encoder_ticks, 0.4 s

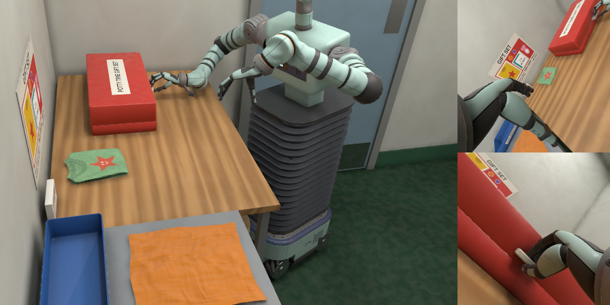R joints -7 59 -16 120 -36 -68 124, 470 -435 847, 76 -34 -55, 51 -22 83, 14, tips 13 24 105, 18 50 105, 3 52 105. L joints 88 73 -47 92 121 -84 20, 586 225 1102, 11 0 -99, -70 71 -8, 81, tips 12 11 103, 18 -89 104, 4 -89 106. Torso joints 191. Base. Camera 1388 1075 1671, -57 -62 -55, -76 64 7
1974,2723,1868,3416,1636,1275,3463,14,13,24,105,18,50,105,3,52,105,3049,2876,1516,3096,3423,1094,2270,81,12,11,103,18,-89,104,4,-89,106,191,0,0,2048

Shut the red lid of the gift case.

1957,2728,1864,3437,1639,1257,3469,23,13,19,104,18,56,104,3,56,103,3048,2877,1516,3096,3422,1095,2270,81,12,10,104,18,-88,105,4,-89,106,191,0,0,2048
